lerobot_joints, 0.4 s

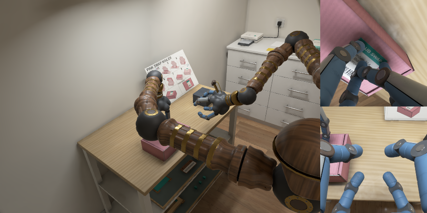R joints 58 100 -111 144 15 -75 -120, 661 -212 964, 87 3 -50, -33 -72 -62, 60, tips 0 -40 178, 39 0 179, 0 40 178, -40 0 179. L joints 11 92 -96 65 96 -88 -125, 794 -17 900, -5 1 -100, 100 4 -5, 0, tips 0 -27 161, 32 -5 188, -1 -33 189, -34 -4 188. Torso joints 219. Base. Camera 57 703 1683, 60 -59 -54, -74 -67 -10
{"right_j1.pos": 58.4, "right_j2.pos": 99.8, "right_j3.pos": -111.2, "right_j4.pos": 144.0, "right_j5.pos": 15.1, "right_j6.pos": -75.2, "right_j7.pos": -119.6, "right_grip.pos": 31, "right_thumb_x.pos": 0.0, "right_thumb_y.pos": -39.6, "right_thumb_z.pos": 178.5, "right_index_x.pos": 39.5, "right_index_y.pos": 0.1, "right_index_z.pos": 178.5, "right_middle_x.pos": 0.1, "right_middle_y.pos": 39.8, "right_middle_z.pos": 178.5, "right_ring_x.pos": -40.2, "right_ring_y.pos": -0.3, "right_ring_z.pos": 178.8, "left_j1.pos": 11.3, "left_j2.pos": 92.3, "left_j3.pos": -95.5, "left_j4.pos": 65.1, "left_j5.pos": 96.3, "left_j6.pos": -87.9, "left_j7.pos": -124.5, "left_grip.pos": 0, "left_thumb_x.pos": 0.0, "left_thumb_y.pos": -26.8, "left_thumb_z.pos": 160.6, "left_index_x.pos": 31.6, "left_index_y.pos": -5.0, "left_index_z.pos": 188.2, "left_middle_x.pos": -1.0, "left_middle_y.pos": -32.8, "left_middle_z.pos": 188.8, "left_ring_x.pos": -33.7, "left_ring_y.pos": -4.1, "left_ring_z.pos": 187.7, "t1.pos": 219.1, "forward.pos": 0.0, "left.pos": 0.0, "turn_left.pos": 0.0}

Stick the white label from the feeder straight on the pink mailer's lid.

{"right_j1.pos": 58.4, "right_j2.pos": 99.9, "right_j3.pos": -111.1, "right_j4.pos": 144.3, "right_j5.pos": 15.1, "right_j6.pos": -75.5, "right_j7.pos": -119.5, "right_grip.pos": 31, "right_thumb_x.pos": 0.0, "right_thumb_y.pos": -39.5, "right_thumb_z.pos": 178.4, "right_index_x.pos": 39.2, "right_index_y.pos": 0.1, "right_index_z.pos": 178.5, "right_middle_x.pos": 0.1, "right_middle_y.pos": 39.5, "right_middle_z.pos": 178.4, "right_ring_x.pos": -39.9, "right_ring_y.pos": -0.3, "right_ring_z.pos": 178.8, "left_j1.pos": 13.4, "left_j2.pos": 92.6, "left_j3.pos": -94.2, "left_j4.pos": 69.8, "left_j5.pos": 96.3, "left_j6.pos": -88.3, "left_j7.pos": -121.9, "left_grip.pos": 0, "left_thumb_x.pos": 0.0, "left_thumb_y.pos": -27.7, "left_thumb_z.pos": 159.5, "left_index_x.pos": 33.2, "left_index_y.pos": -4.8, "left_index_z.pos": 189.9, "left_middle_x.pos": -1.0, "left_middle_y.pos": -33.5, "left_middle_z.pos": 188.7, "left_ring_x.pos": -31.7, "left_ring_y.pos": -3.6, "left_ring_z.pos": 189.1, "t1.pos": 218.6, "forward.pos": -0.1, "left.pos": 0.0, "turn_left.pos": 0.0}
